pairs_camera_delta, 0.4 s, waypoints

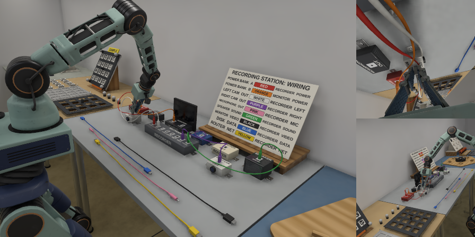R -235 -49 1351, -39 59 70, -76 22 -61, 12. Base. Camera 533, 3 -93 -37

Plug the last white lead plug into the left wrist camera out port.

position x=+0 y=+8 z=+3 rotation rx=-0.1 ry=+0.1 rz=-0.1 grip=-12 | base forward=+0 left=+0 turn_left=+0.0
